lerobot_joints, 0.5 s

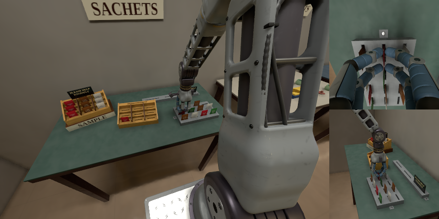R joints 9 25 119 0 36 -9, 760 -73 66, 0 0 -100, 100 0 0, 3, tips 18 -9 146, 18 10 146, -18 9 147, -18 -10 146. Torso joints 370. Camera 306 168 527, 71 -20 -68, -27 -96 0
{"j1.pos": 8.9, "j2.pos": 24.9, "j3.pos": 119.0, "j4.pos": 0.2, "j5.pos": 36.0, "j6.pos": -8.8, "grip.pos": 2, "thumb_x.pos": 18.4, "thumb_y.pos": -8.8, "thumb_z.pos": 146.3, "index_x.pos": 18.4, "index_y.pos": 9.8, "index_z.pos": 146.3, "middle_x.pos": -18.4, "middle_y.pos": 8.6, "middle_z.pos": 146.5, "ring_x.pos": -18.4, "ring_y.pos": -10.0, "ring_z.pos": 146.4, "t1.pos": 370.1}

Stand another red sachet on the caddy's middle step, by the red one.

{"j1.pos": 8.8, "j2.pos": 20.4, "j3.pos": 117.1, "j4.pos": 0.1, "j5.pos": 42.4, "j6.pos": -9.2, "grip.pos": 0, "thumb_x.pos": 18.4, "thumb_y.pos": -1.7, "thumb_z.pos": 144.0, "index_x.pos": 18.4, "index_y.pos": -0.6, "index_z.pos": 142.2, "middle_x.pos": -18.4, "middle_y.pos": -2.7, "middle_z.pos": 142.4, "ring_x.pos": -18.4, "ring_y.pos": 1.4, "ring_z.pos": 142.3, "t1.pos": 370.2}
